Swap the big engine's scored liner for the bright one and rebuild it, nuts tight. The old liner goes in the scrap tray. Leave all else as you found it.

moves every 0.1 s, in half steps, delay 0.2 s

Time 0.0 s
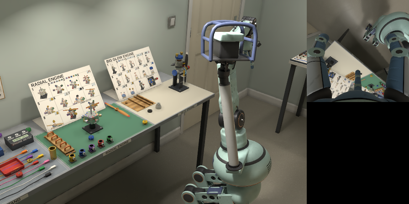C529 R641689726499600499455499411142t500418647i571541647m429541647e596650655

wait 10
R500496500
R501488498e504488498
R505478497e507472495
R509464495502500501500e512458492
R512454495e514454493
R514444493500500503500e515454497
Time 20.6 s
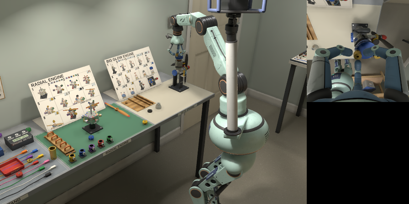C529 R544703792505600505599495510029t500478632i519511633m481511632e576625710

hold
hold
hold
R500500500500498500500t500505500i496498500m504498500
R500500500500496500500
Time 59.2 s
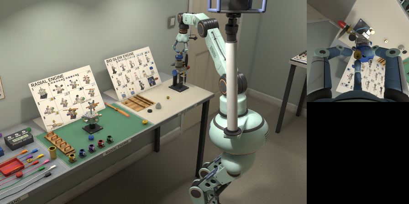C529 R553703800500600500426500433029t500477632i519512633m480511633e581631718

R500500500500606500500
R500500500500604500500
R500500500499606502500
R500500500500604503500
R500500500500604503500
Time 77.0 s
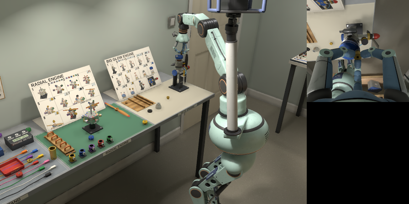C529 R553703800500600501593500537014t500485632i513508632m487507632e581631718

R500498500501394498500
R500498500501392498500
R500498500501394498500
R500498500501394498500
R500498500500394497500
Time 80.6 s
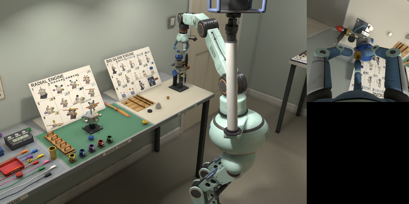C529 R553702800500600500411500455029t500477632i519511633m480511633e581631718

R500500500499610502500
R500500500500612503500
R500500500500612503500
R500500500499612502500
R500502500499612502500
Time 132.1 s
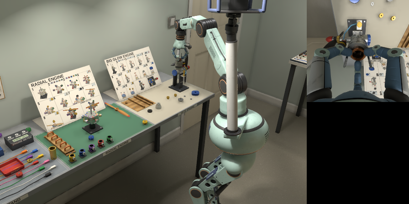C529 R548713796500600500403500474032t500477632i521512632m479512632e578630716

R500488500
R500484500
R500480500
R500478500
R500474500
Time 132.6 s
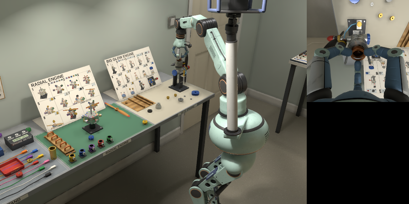C529 R548709796500600500403500474032t500477632i521512632m479512632e578630715

R500472497t500503499
R501478498
R500486500
R499492502
hold
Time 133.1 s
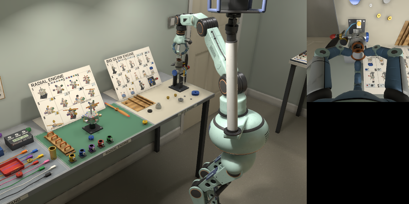C529 R548703796500600501403500474032t500477632i521512632m479512632e579629714

R500500500
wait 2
R500482500
R498464496
R482452477
R464452456
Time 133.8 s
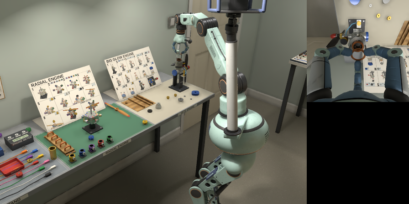C529 R548700796500600500403500474032t500477632i521512632m479512632e579628714

R446466437
R435486425
R434510423
R440530429
R453558445
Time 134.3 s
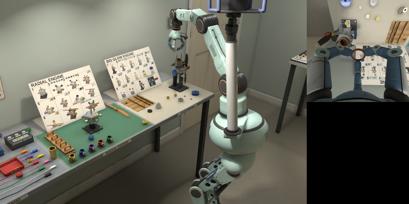C529 R535692781500600501403500474032t500477632i521512632m479512632e575620702

R464580459
R477596478
R488602490
R497602497
R500604500
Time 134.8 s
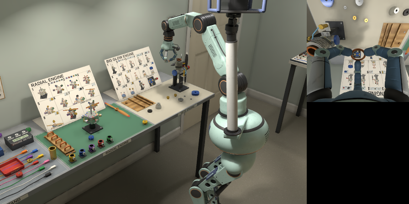C529 R525712769500600501403500474032t500477632i521512632m479512632e570621700

R499604502
R499604502
R500604503
R502604501
R500596500
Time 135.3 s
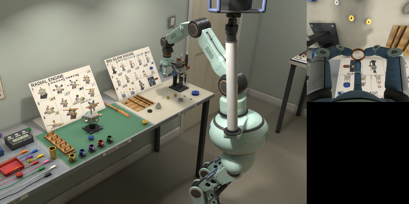C529 R525740769500600500403500474032t500477632i521512632m479512632e564632708

R500590500
R499574502
R499558502
R500542500
R500528500
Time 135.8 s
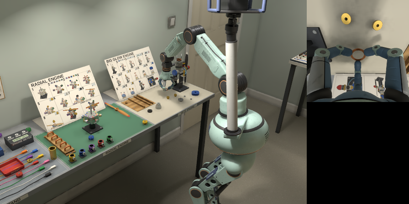C529 R525764769500600500403500474032t500477632i521512632m479512632e560643715

R500518500
R500510500
R500504500
hold
hold
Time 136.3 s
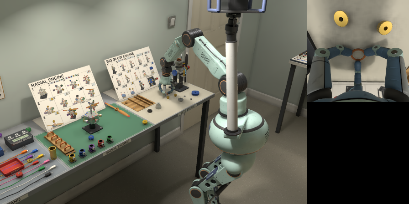C529 R525770769500600501403500474032t500477632i521512632m479512632e559646716

R500502500t500501499i498499499m502499499
Rt500499500i500499500m501500500
Rt500498500i502501500m498501500
Rt500495500i504502500m496502500
Rt500493501i506504501m494503500
Rt500492501i507504501m495503501
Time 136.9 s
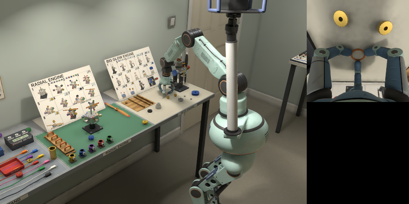C529 R525770769500600501403500474035t500475632i522513632m478513632e559646716

Rt500494501i506504501m496503501
Rt500495500i505503501m498501500
Ri504502501m499501500
Rt500500501i499499501m502499500
Rt500505500i495497499m505497498
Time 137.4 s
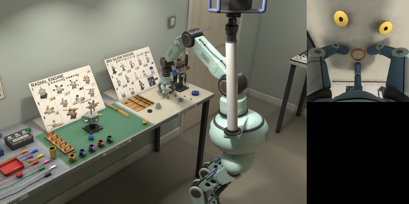C529 R525770769500600501403500474049t500466632i528516632m473515632e559646716

hold
Rt500504499
R500492500t500499501i502501502m496502502
R500476500t500498501i503502502
R500450500
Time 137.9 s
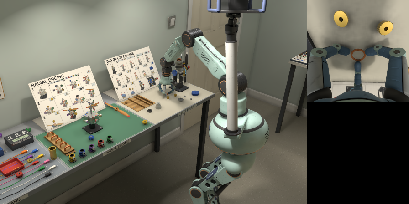C529 R525769769500600501403500474039t500471632i524514631m477513631e559646716

R500444500
R500466500
R500492500
hold
R500494500
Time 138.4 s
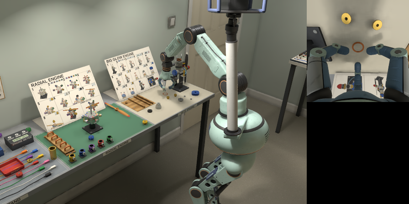C529 R525760769500600501403500474046t500469633i526516633m473515633e561640713

R500478497
R500458497498500499500
R500428497
R501406498
R501398498
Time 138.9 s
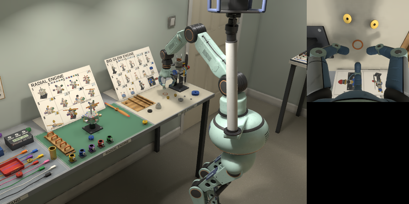C529 R525751769500600500403500474046t500469633i526516633m473515633e563635710

R500398500
R500398500
R500398500
R500398500
R503398503
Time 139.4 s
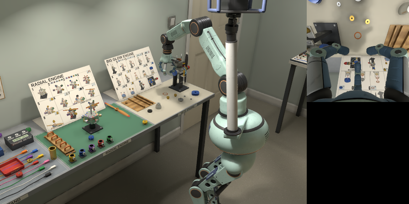C529 R525723769500600500403500474046t500469633i526516633m473515633e568624702

R509402508
R517404520
R530418536
R544438553
R557464566
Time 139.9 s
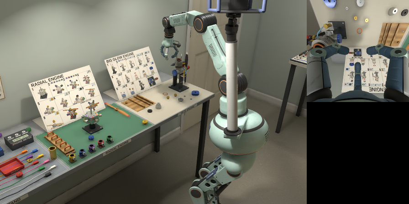C529 R529697773500600500403500474046t500469633i526516633m473515633e573619700

R563490574
R560518574
R556540568
R538560548
R524570531
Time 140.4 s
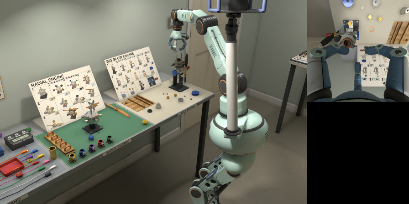C529 R544696792500600499403500474046t500469633i526516633m473515633e578626712

R511564512
R505552504
R502538501
R500526500
hold
